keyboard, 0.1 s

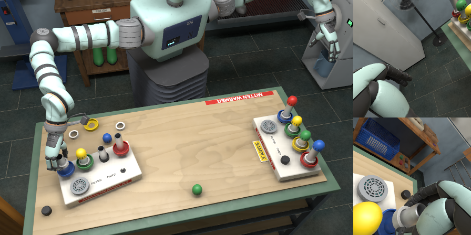R -367 831 475, 0 100 -1, -31 -1 -95, 28, tips 12 18 104, 20 59 105, 6 59 105. L 552 734 898, 0 100 0, -53 0 85, 81, tips 13 10 103, 18 -89 104, 3 -90 105. Base. Camera 1806, 0 79 62, 100 0 0

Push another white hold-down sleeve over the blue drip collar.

R> f6 x15 thumb 0 -2 1 index 0 1 0
